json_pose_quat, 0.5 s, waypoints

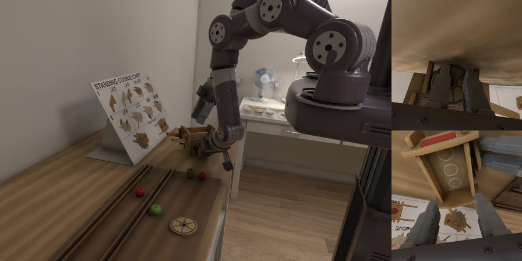R 460 -89 138, 31 28 -91, -65 76 1, 53. L 405 -41 27, 52 -56 -65, 74 68 1, 22. Base. Camera 114 819 432, 34 -88 -33, -92 -38 7
{"right": {"position": [0.460, -0.089, 0.138], "rotation": [0.197, -0.340, 0.916, 0.079], "gripper": 0.053}, "left": {"position": [0.405, -0.041, 0.027], "rotation": [0.387, 0.366, 0.830, -0.166], "gripper": 0.022}, "base": [0.000, 0.000, 0.000]}

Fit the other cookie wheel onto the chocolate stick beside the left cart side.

{"left": {"position": [0.412, -0.048, 0.027]}}
